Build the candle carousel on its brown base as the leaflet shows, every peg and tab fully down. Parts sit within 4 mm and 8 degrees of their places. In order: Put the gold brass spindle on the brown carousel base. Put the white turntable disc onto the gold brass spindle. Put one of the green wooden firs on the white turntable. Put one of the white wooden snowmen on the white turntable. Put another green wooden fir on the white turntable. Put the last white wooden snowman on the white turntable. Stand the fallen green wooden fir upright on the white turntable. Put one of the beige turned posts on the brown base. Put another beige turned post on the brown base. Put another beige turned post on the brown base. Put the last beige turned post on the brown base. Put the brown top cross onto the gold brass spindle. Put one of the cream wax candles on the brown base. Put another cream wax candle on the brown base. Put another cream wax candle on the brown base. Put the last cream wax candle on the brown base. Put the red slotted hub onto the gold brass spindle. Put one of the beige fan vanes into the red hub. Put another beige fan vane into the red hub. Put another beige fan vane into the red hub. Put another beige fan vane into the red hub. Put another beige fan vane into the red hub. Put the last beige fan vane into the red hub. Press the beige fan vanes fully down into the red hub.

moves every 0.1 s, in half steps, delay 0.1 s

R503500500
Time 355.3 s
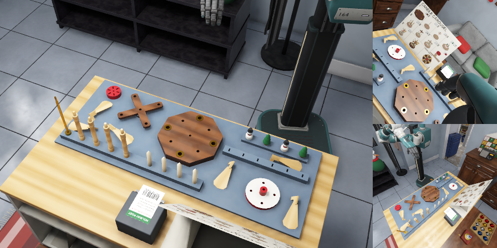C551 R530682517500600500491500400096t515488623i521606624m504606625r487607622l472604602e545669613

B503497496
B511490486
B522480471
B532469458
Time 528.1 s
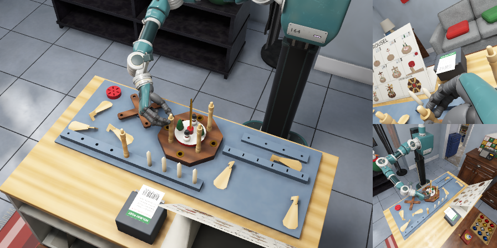C551 R489746460579543456449506414011t515535624i524561625m506559625r489543556l478542551e491701574

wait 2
Rt501511497i499493498m500496499
Rt500501500i500499500m500499500
Rt500499500i500501500m500501500
Rt500499500i500502500m500502500
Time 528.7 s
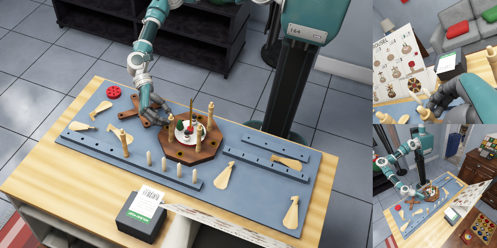C551 R489746460579543456449506414012t515534625i524562626m506559625r489543556l478542551e491701574

Rt500498500i500502500m500503500
Rt500498500i500503500m500504500
Rt500492500i500507500m500508500r500499502l500499501
Rt500492499m500508500r500498506l501498504
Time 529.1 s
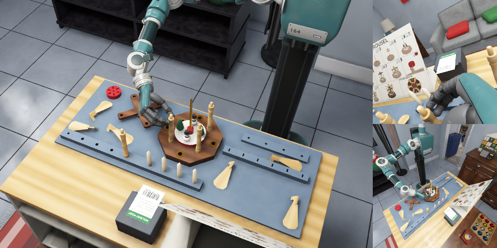C551 R489746460579543456449506414017t515531625i524564626m506562625r489543556l478542551e491701574

Rr500499504l501497505
Rr501497504l501499504
Rm500501500r501498504l500500503
Rl500500503
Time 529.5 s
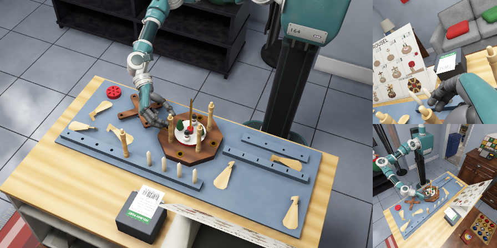C551 R489746460579543456449506414031t514524624i524571626m506570625r490541561l478539556e491701574

R498490504r500500502l500500502
R489472509t501500501r499501502l501499502
R480458510503502503500
R474454507507502508500
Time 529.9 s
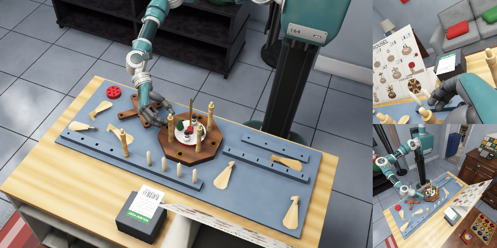C551 R488744461579543456449506414032t515523624i524571626m506570625r490540565l478540559e491700575

R466460498513504518500r500500501
R454470484522506534500
R447476472530508546500
R440476465535512555500
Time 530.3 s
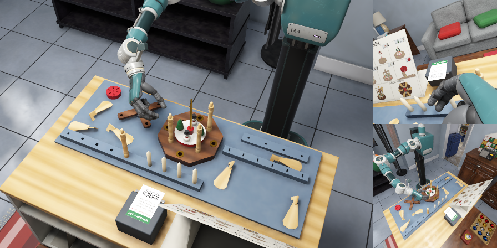C551 R480736460572556459446507416032t515524625i524571626m506570625r490540566l479539559e491696575

R437478465537514558500
R437478465537512558500
R440486465539512556500
R443496465539512556500
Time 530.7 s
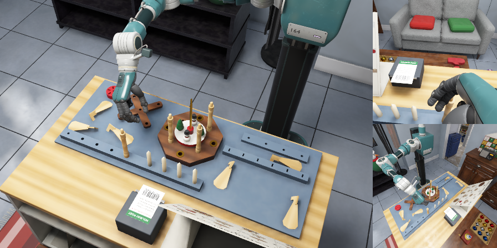C551 R466733453541587473438504422032t515524625i524571626m506570625r490540566l479539559e489696563

R450504467536512551500
R461510473531510542500
R474512483524508530500
hold
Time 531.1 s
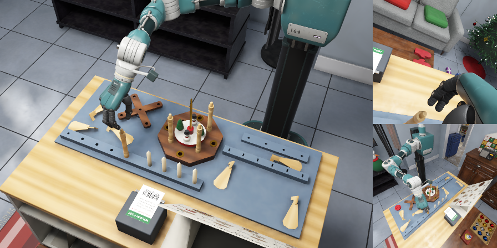C551 R453735447507600495431501428032t515524625i524571626m506570625r490540566l479539559e488696547

hold
hold
hold
hold
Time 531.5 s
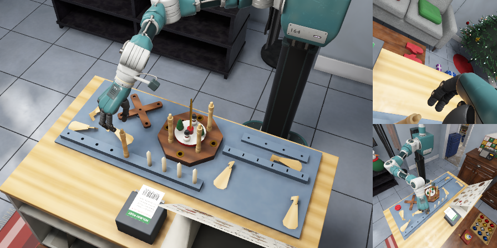C551 R451736446500600500429500429032t515524625i524571626m506570625r490540566l479539559e489696544

hold
R503502500
hold
hold
hold
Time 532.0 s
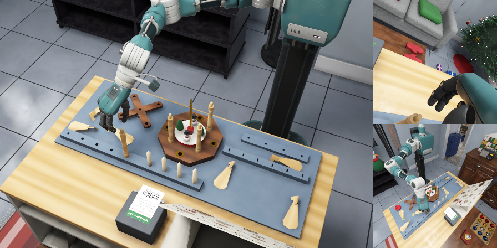C551 R451736446500600500430500429032t515524625i524571626m506570625r490540566l479539559e489696543

R512514495501498502500
R518532490
R518544490
R510544494
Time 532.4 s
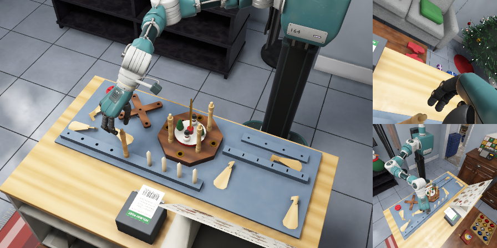C551 R453740445500600500430500428032t515524625i524571626m506570625r490540566l479539559e489697543

R506528498
hold
hold
hold
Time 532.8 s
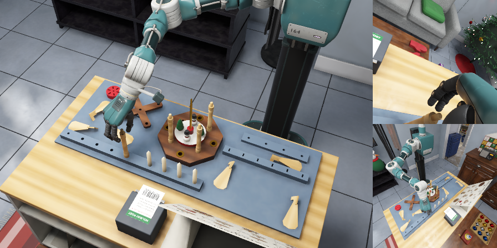C551 R454746444500600500430500428032t515524625i524571626m506570625r490540566l479539559e489699542

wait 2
R503496503
hold
R501496502
hold
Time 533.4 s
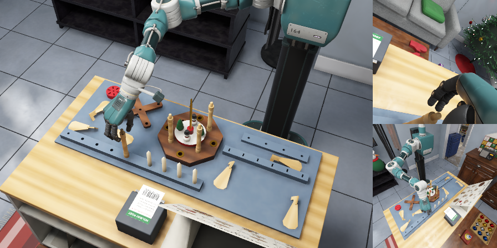C551 R454746444500600500430500428032t515524625i524571626m506570625r490540566l479539559e489699542

hold
Rt500504500i500496500m500498501
Rt500506500i500494500m500495501
Rt500506500i500494500m500495500
Rt500506500i500493500m500494500
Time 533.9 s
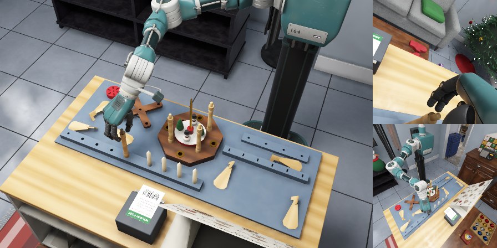C551 R454746444500600500430500428026t515527625i524567626m506568626r490540566l479539559e489699542

Rt500505500i500493500m500494500
Rt500505500i500493500m500494500
Rt499505499i500493499m500494499
Rt500504499i499497499m500497499
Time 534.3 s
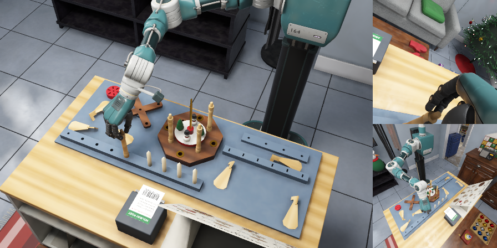C551 R454746444500600500430500428014t515532625i524560626m506561626r490540566l479539559e489699542

Rt501513496i498495498m500495497r500501498l500500499
Rt502520493i498493497m499492496r500500497l500500497
R504494502t503522492i498491496m499490495l501500497
R504476502i498490496m499489495r500500497
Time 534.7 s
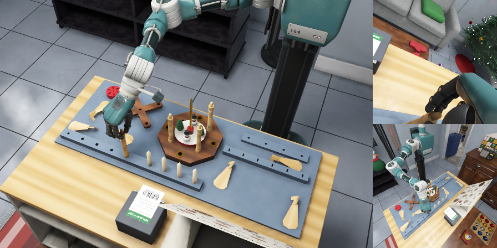C551 R454746444500600500430500428011t515533625i524558626m506560626r490540565l479539558e489699542

R507458505t502517494i498491497m500490496r500500497l501501497
R522454516t501514496i499493498m500492497
R539462530501502502500r500500497
R559470546500504503500r500501497l500500498
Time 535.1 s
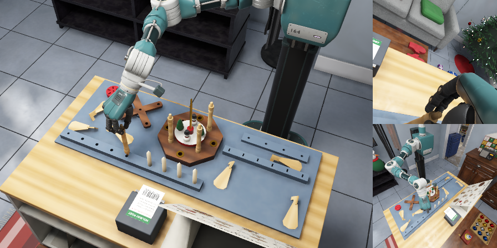C551 R455739445500600500430500428010t515534624i524558625m506560626r490540561l479540555e489697544

R576474556500506503500t501517494i498492497m500491496l500500498
R584476562t502518493m500490495r500501497
R587476562501504502500t502520492i498491496m500489495l500501498
R587480562503506500500r500501498
